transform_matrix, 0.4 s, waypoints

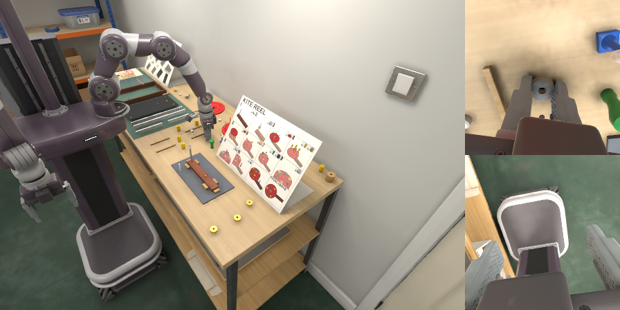R 334 -104 104, 0 0 -100, 0 -100 0, 94. L 166 561 16, 0 0 -100, 94 -34 0, 24. Base. Camera 1078 43 755, -62 46 -64, 59 81 0
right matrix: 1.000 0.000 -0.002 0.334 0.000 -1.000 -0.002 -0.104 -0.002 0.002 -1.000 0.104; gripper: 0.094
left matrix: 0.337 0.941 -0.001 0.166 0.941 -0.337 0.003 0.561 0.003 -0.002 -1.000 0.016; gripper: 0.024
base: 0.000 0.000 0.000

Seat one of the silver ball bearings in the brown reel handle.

right matrix: 1.000 0.000 -0.001 0.334 0.000 -1.000 -0.001 -0.104 -0.001 0.001 -1.000 0.104
left matrix: 0.349 0.937 -0.001 0.171 0.937 -0.349 0.003 0.557 0.003 -0.002 -1.000 0.048; gripper: 0.000
